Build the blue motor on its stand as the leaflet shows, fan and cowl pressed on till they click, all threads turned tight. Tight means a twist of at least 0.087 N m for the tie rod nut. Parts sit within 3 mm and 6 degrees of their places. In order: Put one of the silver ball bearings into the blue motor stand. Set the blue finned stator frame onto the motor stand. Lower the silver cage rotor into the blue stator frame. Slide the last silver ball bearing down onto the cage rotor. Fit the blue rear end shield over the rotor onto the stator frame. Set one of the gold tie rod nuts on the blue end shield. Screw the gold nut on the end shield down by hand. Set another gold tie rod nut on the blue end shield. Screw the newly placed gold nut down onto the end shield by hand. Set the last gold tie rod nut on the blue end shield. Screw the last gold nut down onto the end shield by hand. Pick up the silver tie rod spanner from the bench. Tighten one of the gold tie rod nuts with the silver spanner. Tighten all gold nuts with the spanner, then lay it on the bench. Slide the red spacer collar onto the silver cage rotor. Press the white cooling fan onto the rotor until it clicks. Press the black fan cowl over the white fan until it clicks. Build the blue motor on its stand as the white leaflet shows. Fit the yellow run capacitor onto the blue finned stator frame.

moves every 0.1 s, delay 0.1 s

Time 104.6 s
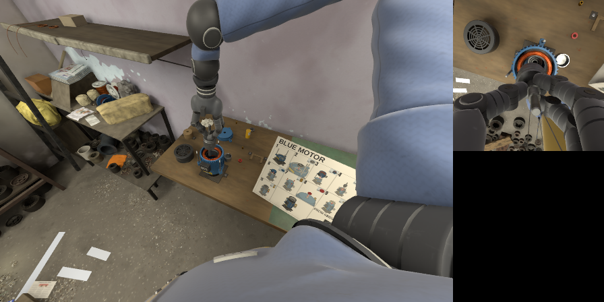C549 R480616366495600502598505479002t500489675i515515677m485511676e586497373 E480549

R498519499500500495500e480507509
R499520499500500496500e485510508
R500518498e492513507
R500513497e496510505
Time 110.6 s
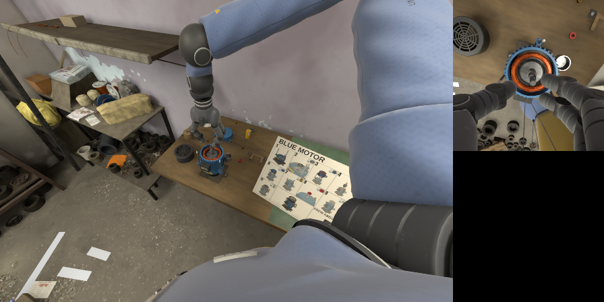C549 R480624367501600502598499479033t500472677i515527678m485526678e579499376 E480549

hold
hold
hold
Rt500494502i500506502m500506502
Rt500475506i500525505m500525505
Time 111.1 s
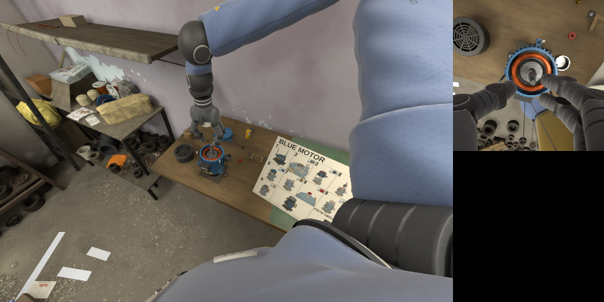C549 R480624366501600502598499479035t500471677i515528678m485528678e579499376 E480549

Rt500454505i500541504m500544504
Rt500448498i500553498m500548499
Ri500538496m500541495
Rt500479494i500524495
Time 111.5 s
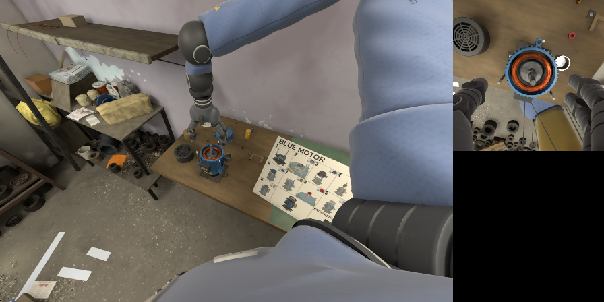C549 R480624366501600502598499479141t500417679i515581681m485580681e579499376 E480549

Rm500511497
Rt500496499
Rt500502500i500499500m500498500
R500493499500503500500t500511500i500489500m500489500
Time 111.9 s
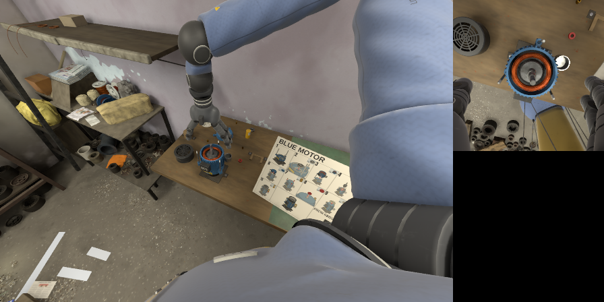C549 R480624366501600502598499479152t500409677i515590678m485590678e579499376 E480549

R500486499500508500500t500512500i500489500m500489500
R502480500500513500500t500510499i500490499m500490499
R505477502499517500500t500508499i500490499m500490499
R511480506499521501500t500506500i500489500m500490500e521496492
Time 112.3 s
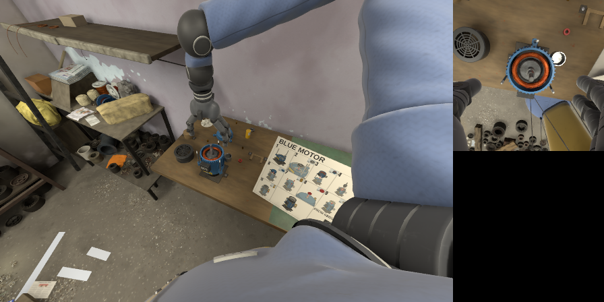C549 R481616367501600501592499461129t500423677i515575678m485575678e583496374 E480549

R516486510500523501500t500506500i500488500m500489500e524492489
R522496513500523501500t500506500i500488500m500488500e524490487
R526503516499523501500t500507500i500489500m500489500e528499490
R528509518499523501500t500508500i500488500m500489500
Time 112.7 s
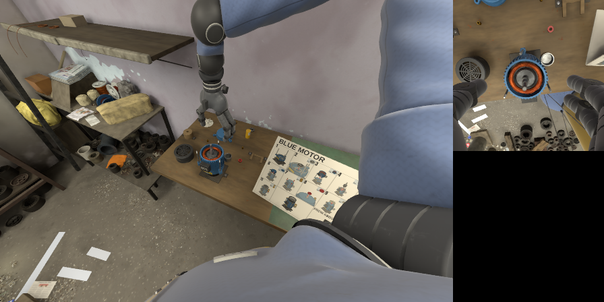C549 R490614373499600500573500432107t500431677i515560678m485561678e593493369 E480549

R530513519500522500500t500508500i500488500m500488500
R530514519501522500500t500509500i500488498m500488499
R529513518501522501500t500509500i500488492m500488494e532518494
R530513517500521501500t500509500i500488487m500488488e530517493
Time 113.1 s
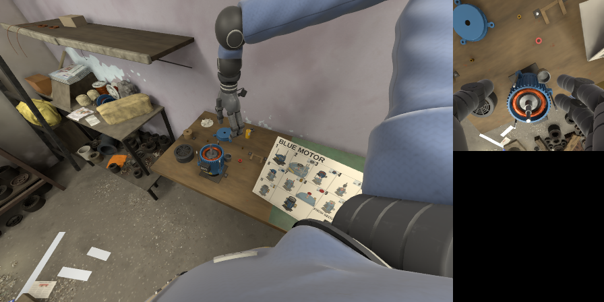C549 R504621382498600500546501411081t500442677i515545675m485546676e607501367 E480549

R530513518500521500500t500509500i500488485m500487484
R529513519501521500500t500510497i500496493m500496493
R529514520501522500500t500512490i500497495m500497494
R527513522501522500500t500512486m500498497
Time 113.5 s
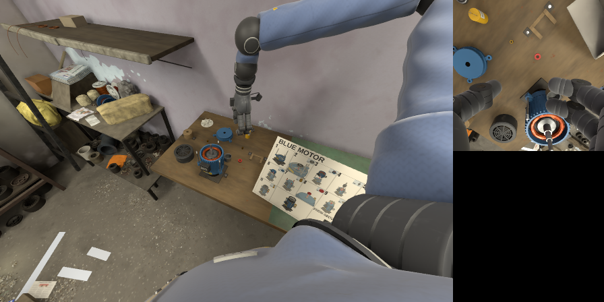C549 R517627391497600500514501401058t500455673i515535662m485535663e619509364 E480549

R525513524501522501500t500511486i500501500m500501499e519517494
R521514526501522501500t500510497i500496498m500497498e514514496
R519514528501523500500t500495504i500500499m500500499
R516513530502522500500t500498501i500499499m500499499e509521502
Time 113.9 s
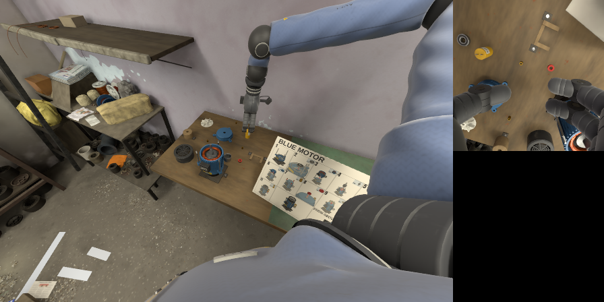C549 R527634403497600502480501402045t500465664i515532660m485533660e625515363 E480549

R514513532502522500500t500503496i500498499m500497499
R513514532502522500500t500515492i500490496m500489496
R511513532502521501500t500501496i500501500m500501500
R510512533502521501500t500497498m500504501
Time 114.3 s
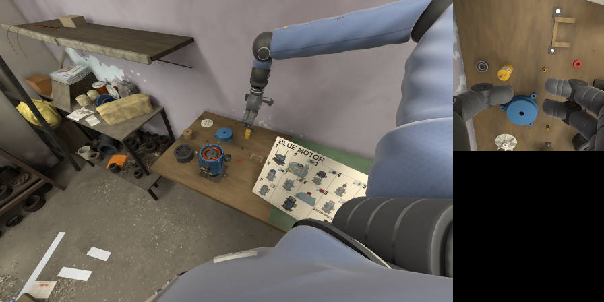C549 R533641418497600504449502414033t500472659i515527658m485527658e626523364 E480549

R511513533501522500500m500506502
R511513533501522500500e491509508
R511513532502521500500
R511514531503522500500
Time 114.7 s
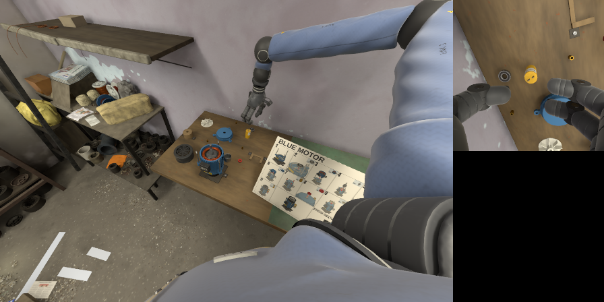C549 R539647433499600505424503436044t500466658i515533660m485533660e623526367 E480549

R510518530502523500500
R508522526502523500500
R506526520502523500500
R504527513502522500500e490517509
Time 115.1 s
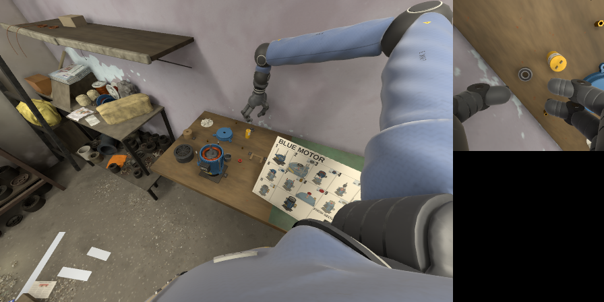C549 R543657445501600507406504467045t500466658i515533660m485533660e619533371 E480549

R502526507502519499500
R500521502502514499500
R499515499501510500500
R500506498
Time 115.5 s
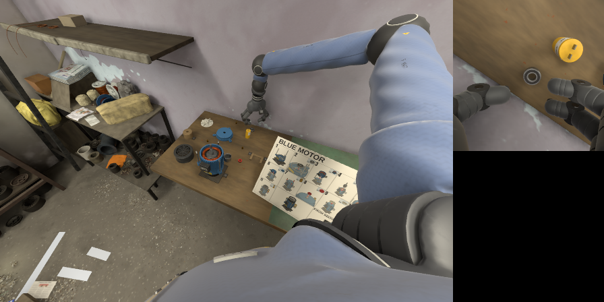C549 R544667447504600508401505489045t500466658i515533660m485533660e616539374 E480549

R500501498
hold
hold
R498507499500503500500
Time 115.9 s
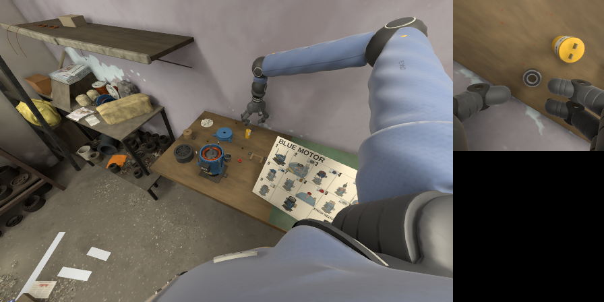C549 R544668447504600508401505490045t500466658i515533660m485533660e616539374 E480549

R498516500499505501500
R498524502498506502500
R498528502498507502500e490518507
R499524500499505501500e493515505
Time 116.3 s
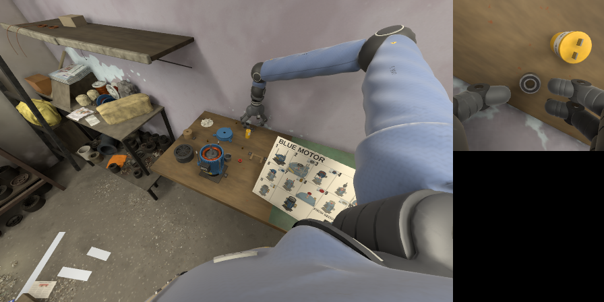C549 R543679448503600505400503499045t500466658i515533660m485533660e613545376 E480549

R499515499e496511503
R499506498e497506502
hold
hold
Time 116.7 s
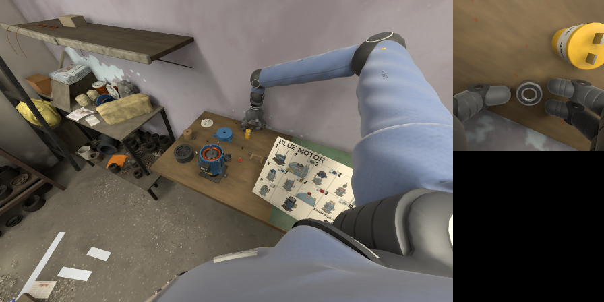C549 R543684448502600505400502501045t500466658i515533660m485533660e612547377 E480549

hold
R500498500t500506500i500496500m500496500
R500497500t500507500i500495500m500495500
Rm500495500
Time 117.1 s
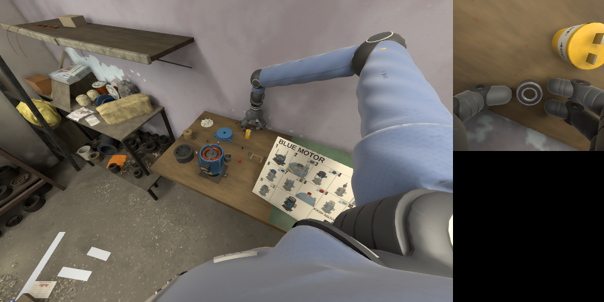C549 R543683448502600505400502501037t500470658i515530660m485530660e612547377 E480549

Rt500503500i500495500m500495500
Rt500502500i500495500m500495500
Rm500495500
Rt500502500i500495500m500495500
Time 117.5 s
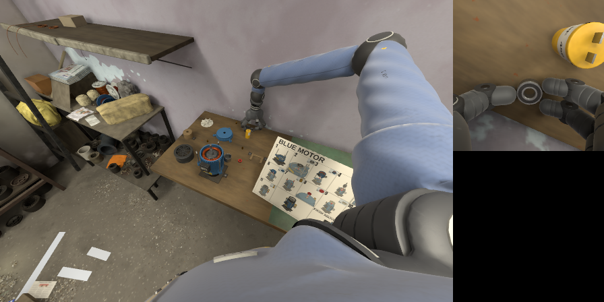C549 R543683448502600505400502501028t500474658i515525660m485524660e612547377 E480549

Rt500503500i500495500m500495500
Rt500503500m500495500
Rt500501499i500500499m500499499
Rt500503498i500498498m500498498
Rt500506496i500495497m500495497
Rt500504498i500497499m500497498
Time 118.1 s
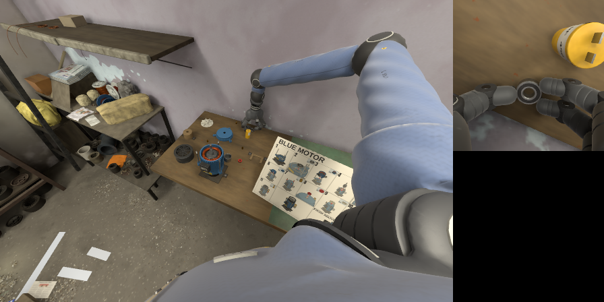C549 R543683448502600505400502501025t500475658i515523660m485522660e612547377 E480549

Rt500505499i500495499m500495499
Rm500495498
Rt500504499
R499494499t500505498i500494498
R499485499
R500473498500498500500m500495498
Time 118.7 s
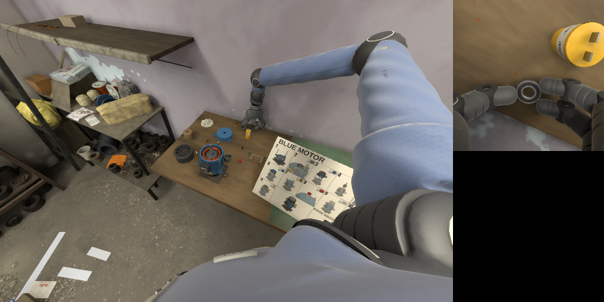C549 R543681448502600505400502501025t500475658i515522660m485521660e612546376 E480549

R500461498500495500500
R497452497500493500500e506478494
R494448492500492500500t500506497i500494497e504475494
R487451484499491500500t500507497m500494498e502477495
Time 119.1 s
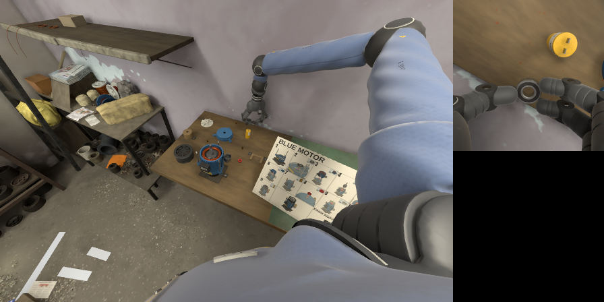C549 R542662447501600506400502491024t500475659i515522660m485521660e616536373 E480549

R479459473499491500500e501481496
R473468465500491499500m500494497e498485498
R469475460500491499500e497489499
R467479458499492500500e493490501
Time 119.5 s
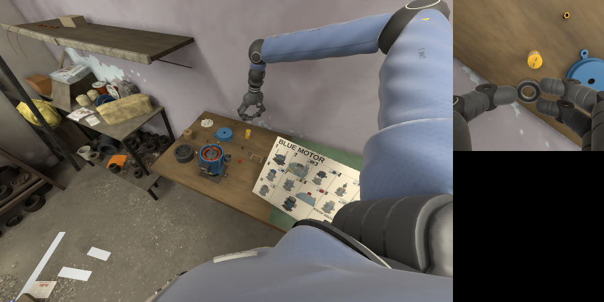C549 R531647433501600506403502477024t500475659i515522660m485521660e617528371 E480549

R467481458499492500500e492491502
R467481458499492500500e492490502
R468481457499492500500e489490503
R468481457499492500500e485480502
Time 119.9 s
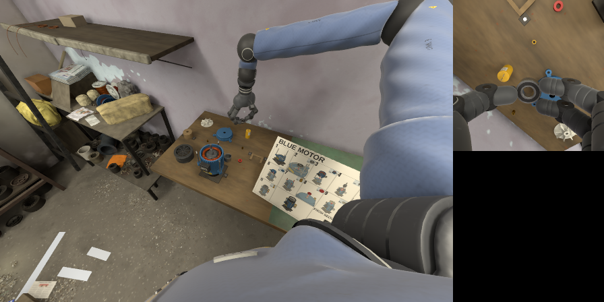C549 R518639415500600506406502466024t500475659i515522660m485521660e613523372 E480549

R467480458499491500500e480472501
R467480458499491500500e479478502
R467481457499492500500e481484503
R467481457499492500500e480486504
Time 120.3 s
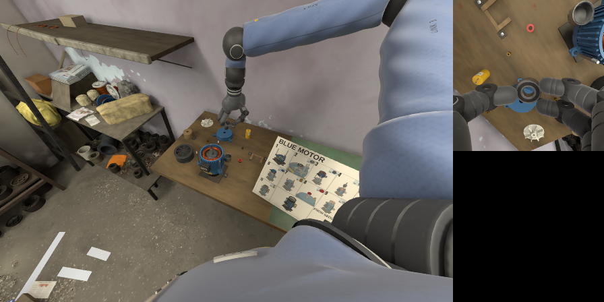C549 R504631397500600506411503454024t500475659i515522660m485521660e604512373 E480549

R467481458499492500500e479487504
R467481458499492501500e477486503
R467481458499492500500
R468484459499491500500
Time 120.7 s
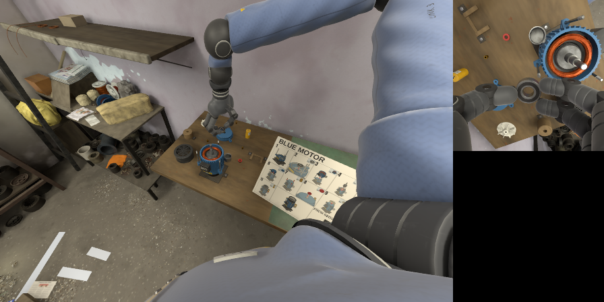C549 R490623380499600506418503443024t500475659i515522660m485521660e592504374 E480549

R471491463499491500500
R479499473499493501500
R488507484499495501500e490502503
R495509493e496505503
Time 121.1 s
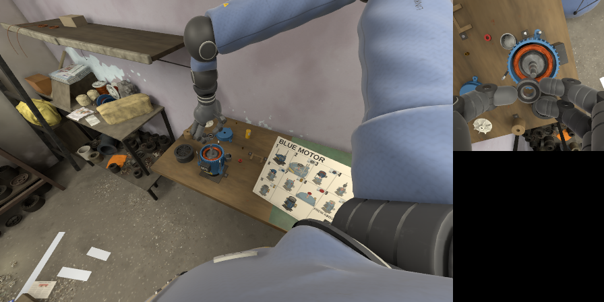C549 R481623368498600505424502435024t500475659i515522660m485521660e583502376 E480549

R498504497500499500500
hold
hold
hold
R501505497499500499500
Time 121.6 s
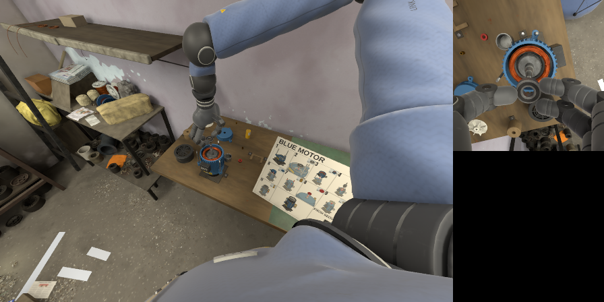C549 R480624368498600505425502434024t500475659i515522660m485521660e582502377 E480549

R502512496499500497500
R501517497499500497500
R499518497
R500516497500500499500
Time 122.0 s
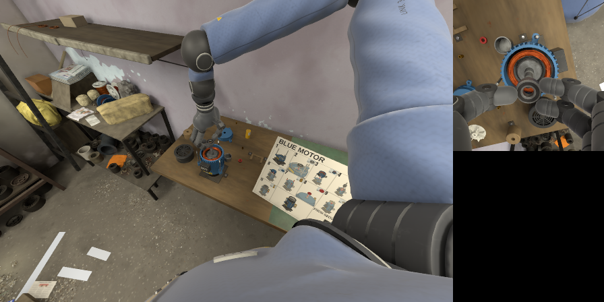C549 R481630367501600504425503434024t500475659i515522660m485521660e579507379 E480549

R500512498
hold
R500501498
hold
